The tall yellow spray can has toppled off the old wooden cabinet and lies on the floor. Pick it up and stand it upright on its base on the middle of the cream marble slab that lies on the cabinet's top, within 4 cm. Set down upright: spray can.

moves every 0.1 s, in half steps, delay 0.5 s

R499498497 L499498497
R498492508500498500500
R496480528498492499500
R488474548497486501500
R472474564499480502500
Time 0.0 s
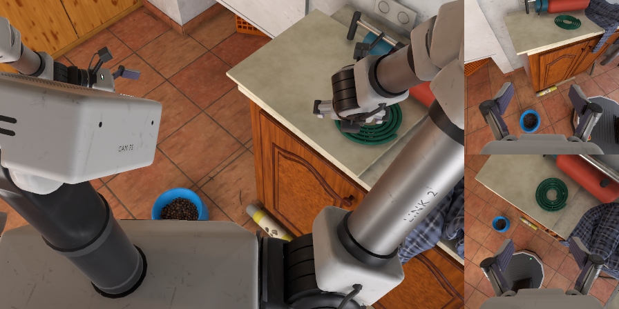C557 R543683388513587547598497480096e559573320 L427716439580554525529501404096e381617387

R454488573503472506500
R436506572504466509500
R429524564505464512500
R424538557506464515500
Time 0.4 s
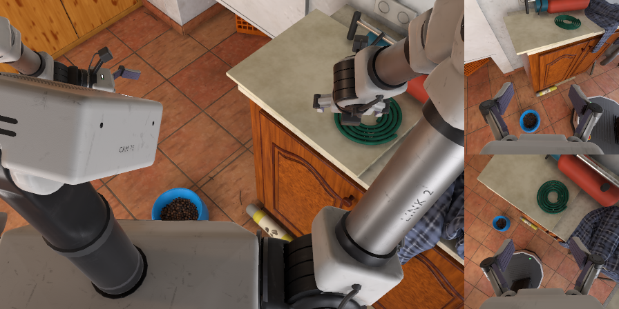C557 R543681392511588547599496483096e556572321 L427716438580554525529501404096e381617387

R423550545505464516500
R424560536503466515500
R428570527503468515500
R432580516503472515500
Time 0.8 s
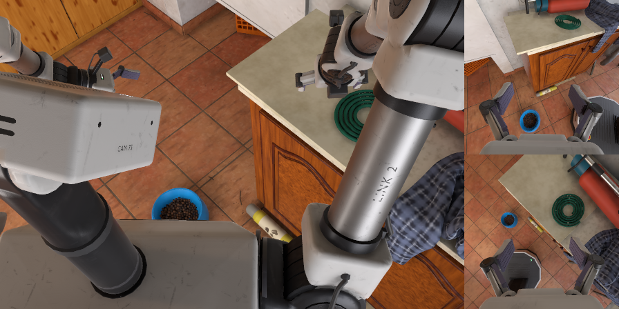C557 R532681407498588548600500503096e543570330 L426716439580554525530501404096e381617387

R440586506504476514500
R445590497505480512500
R453588490506484510500
R460584485505486507500
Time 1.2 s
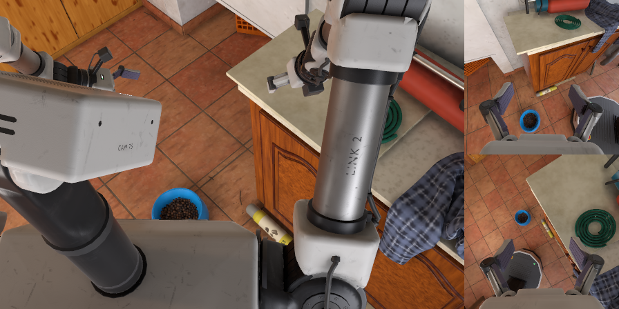C557 R516692416479586547596509527096e532576348 L427716439580554525530501404096e381617387

R470570484506490506500
R477556483504494505500
R486536488503496504500
R495514493
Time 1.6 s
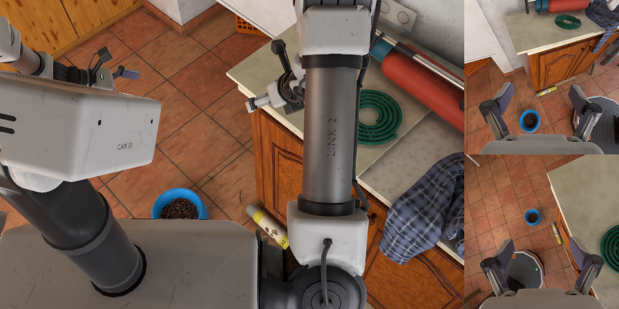C557 R504710418464582544589516543096e524589364 L426716439580554525530501404096e381617387

hold
hold
hold
hold
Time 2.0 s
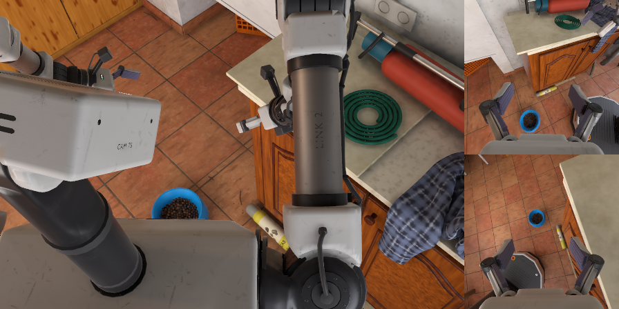C557 R498724416459580544586517549096e519602375 L426716439580554525530501404096e381617387

hold
hold
R500498496
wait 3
R501502498 L501500498
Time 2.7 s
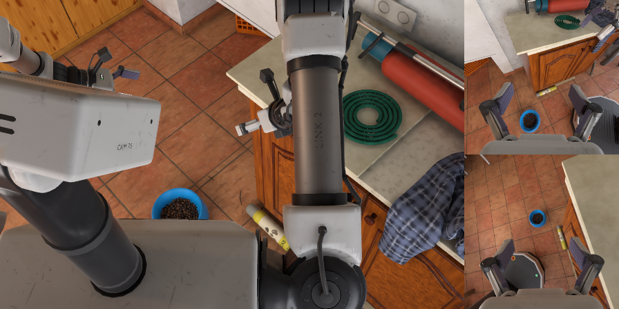C557 R498725416458579544585517549096e519604376 L426716439580554525529501404096e381617387

R501508498e501512503 L501508498e503516504
R501516498e499522502 L501516498e503524504
R499526497e500530500 L501526498e502534501
R499534497e499538502 L501532498e502540501
R502542496e501546503 L499540497e501548503
R502548496e502552505 L499548497e502554505
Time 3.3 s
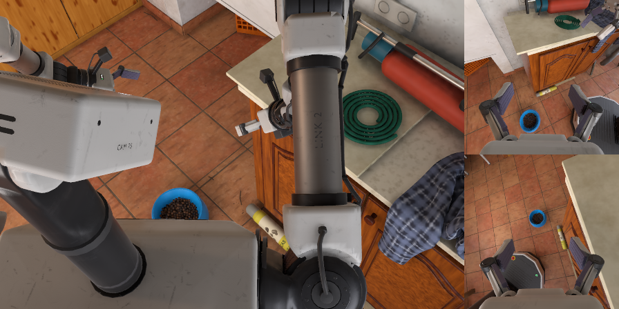C557 R497725416458579544585517549096e519604376 L426716439580554525529501404096e381617387

R501552498e501556507 L501554498e503558506
R501550498e499554506 L501550498e503556506
R499544497e498548504 L502544496e503550504
R499540497e499546502 L501540498e501546503
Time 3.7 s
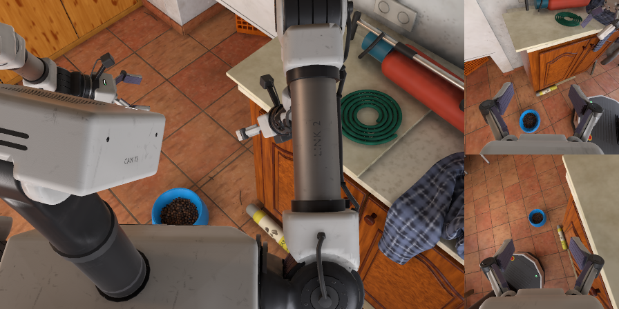C557 R497731416458579544585517549096e518610376 L426722439580554525529501404096e381623387

R501538498e500544500 L499536497e502546501
R501542498e501548503 L499542497e501550503
R501542498e499546502 L501542498e503548504
R499540497e499544502 L501540498e504548502
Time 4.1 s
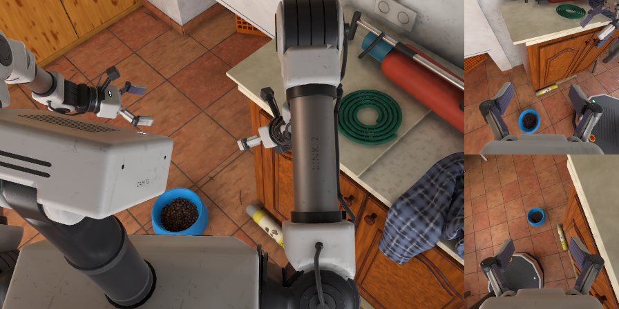C557 R498741416458579544585517549096e519621377 L426733439580554525529501404096e381633388

R501540498e499544502 L501540498e502546501
R502540496e501544503 L500540496e501546503
R501540498e501544503 L501538498e501546503
R501538498e499542502 L501536498e502544501
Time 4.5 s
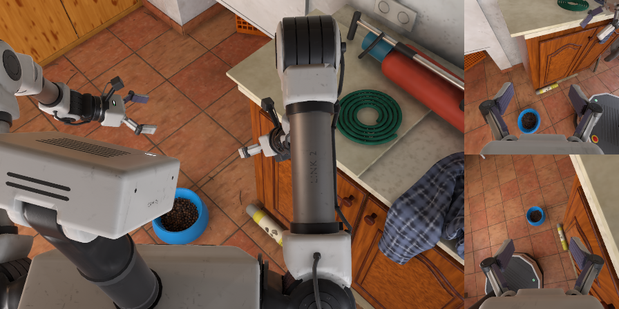C557 R498750416458579544585517549096e519630377 L426741439580554525529501404096e381642388

R499538497e500542500 L501538498e502546501
R499540497e499544502 L501540498e501548503
R501540498e499544502 L501540498e501548503
R501540498e501546503 L501540498e501548503
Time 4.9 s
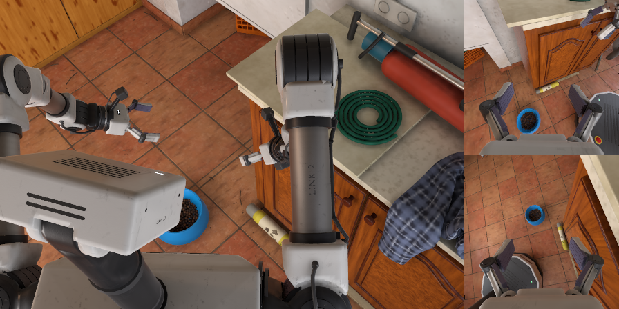C557 R498759416458579544585517549096e519639377 L426751438580554525529501404096e381651388

R501540498e501546503 L501540498e501548503
R501540498e499546502 L499540497e501548503
R501540498e499546502 L499540497e501546503
R499542497e499546502 L501540498e501548503
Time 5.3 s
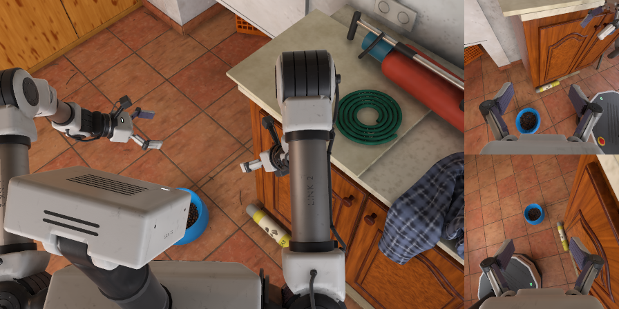C557 R497768416458579544585517549096e519647377 L427759439580554525529501404096e381660388

R499542497e499546502 L501540498e502548501
R501542498e499548502 L501542498e501550503
R501542498e501546503 L501542498e501550503
R501540498e501546503 L501542498e501548503
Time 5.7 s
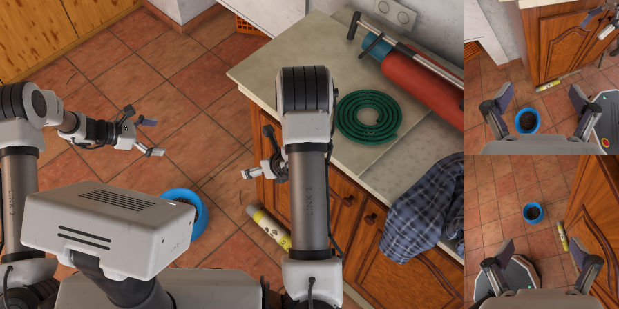C557 R498777416458579544585517549096e519656377 L427768439580554525529501404096e381669388

R501536498e500540500 L501534498e500542500
R501526498e498534495 L499526497e499536497
R499518497e499524497 L499518497e501526498
R499508497e500512500
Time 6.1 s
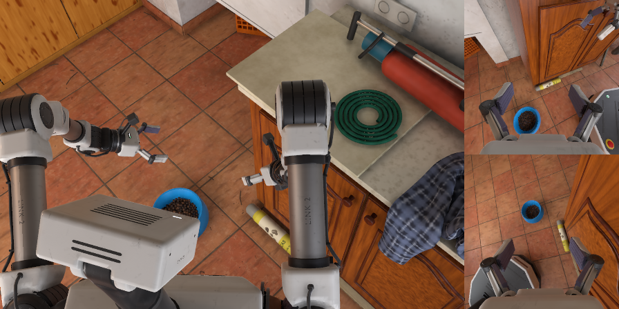C557 R497786416458579544585517549096e519665377 L426777439580554525529501404096e381678388

hold
L501500498
hold
hold
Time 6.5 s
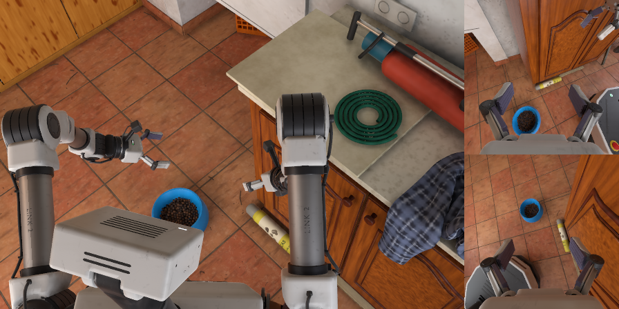C557 R498794416458579544585517549096e519673376 L427785439580554525529501404096e381686387

hold
R501502498 L501502498
R501508498e501514503 L501508498e501514503
R501518498e499522502 L501516498e501524503
R501526498e499532502 L501526498e502532501
R501534498e499538502 L500532500e501540503
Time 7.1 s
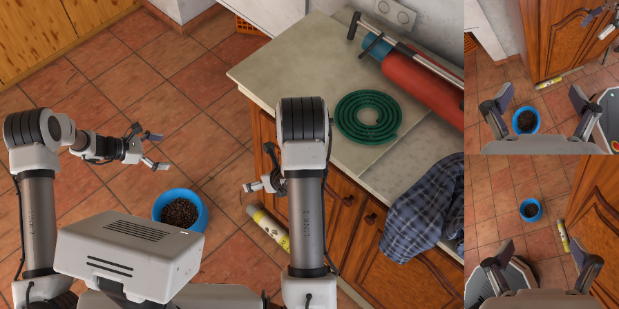C557 R497795415458579544585517549096e518674376 L426786439580554525529501404096e381687387

R501542498e500546504 L501542498e501548503
R500550500e499554506 L499548497e502554505
R500554500e500558509 L499554497e502558505
R499548497e500552504 L500548500e502554505
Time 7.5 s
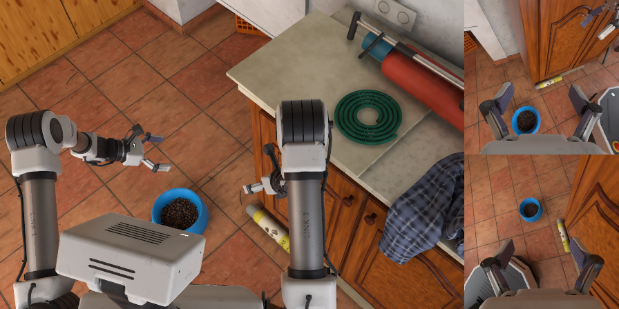C557 R498798415458579544585517549096e519676376 L427789438580554525529501404096e381689387

R499540497e499546502 L501542498e501548503
R501538498e500544500 L501538498e502546501
R501542498e500546500 L501540498e502548501
R501546498e501552503 L500546500e501552503
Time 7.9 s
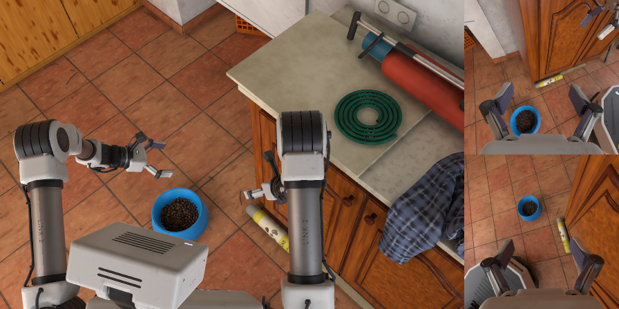C557 R498807416458579544585517549096e519685377 L426798438580554525529501404096e381698387

R501542498e499548502 L501542498e501550503
R501544498e499548502 L499544497e501550503
R501544498e499550502 L501544498e501550503
R500546500e498550504 L500546500e501552503
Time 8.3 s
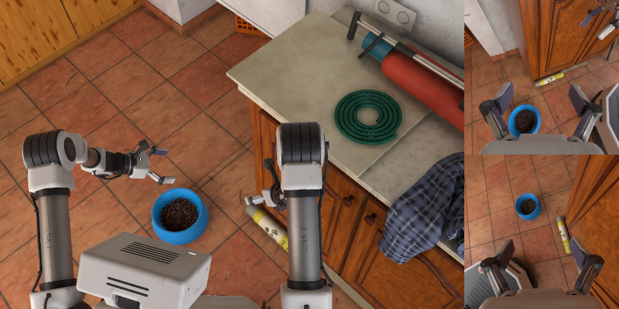C557 R498817415458579544585517549096e519695377 L427808438580554525529501404096e381707388

R500542500e499546502 L500542500e501548503
R499542497e499546502 L499542497e501548503
R499540497e499544502 L501538498e502546501
R501542498e499546502 L501540498e501548503
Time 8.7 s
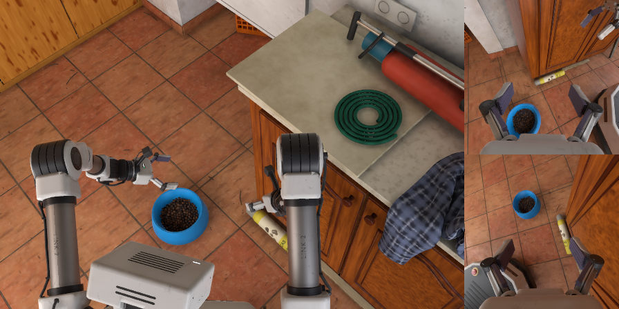C557 R498826415458579544585517549096e519704377 L426817438580554525529501404096e381717388

R501540498e500544500 L501538498e502546501
R501544498e501548503 L501544498e501550503
R500542500e499548502 L500544500e501550503
R500544500e499548502 L500544500e501550503
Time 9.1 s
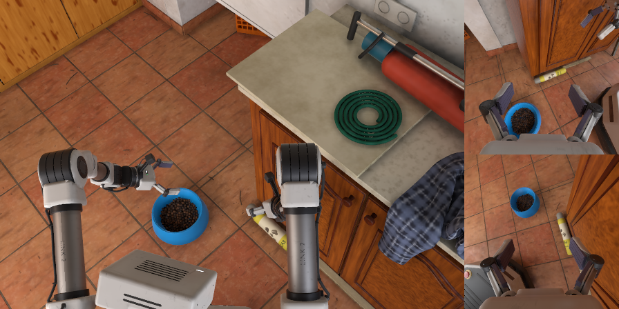C557 R498836415458579544585517549096e519714377 L426827438580554525529501404096e381727388

R501544498e499548502 L499542497e501548503
R501542498e501548503 L499542497e501548503
R501538498e499544502 L500538500e501546503
R500538500e499542502 L500538500e502544501
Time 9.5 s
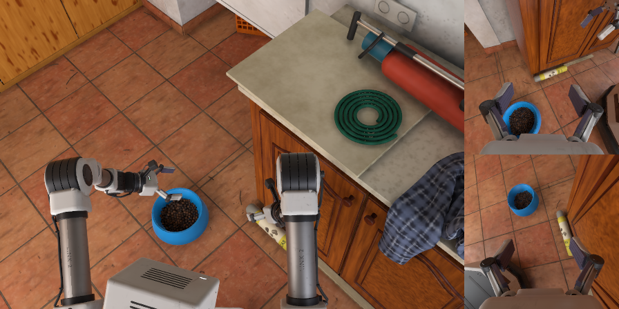C557 R498845415458579544585517549096e519723377 L427836438580554525529501404096e381736388

R500538500e499544502 L501538498e502544501
R499536497e498542499 L501536498e502542501
R499530497e499536497 L501530498e501538498
R501524498e500530496 L501522498e501530498
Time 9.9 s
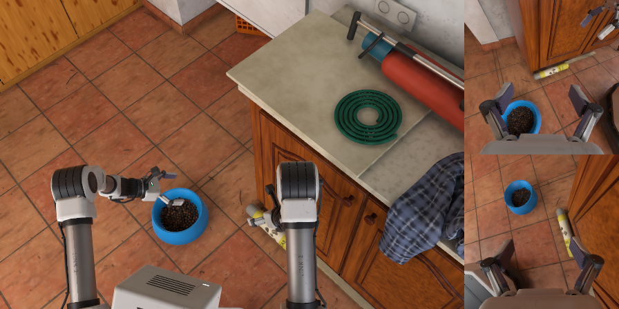C557 R498854415458579544585517549096e519732377 L426845438580554525529501404096e381745388

R500514500e501520498 L500512500
L500504500
hold
hold
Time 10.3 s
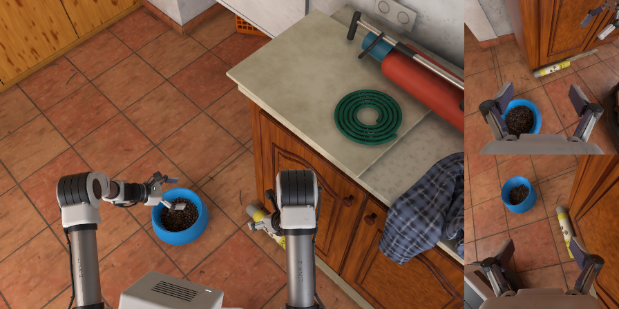C557 R498862415458579544585517549096e519741377 L427853438580554525529501404096e381753388

hold
R501500498
R501500498500500500466
R501512503497498496500
R501528512493496492500
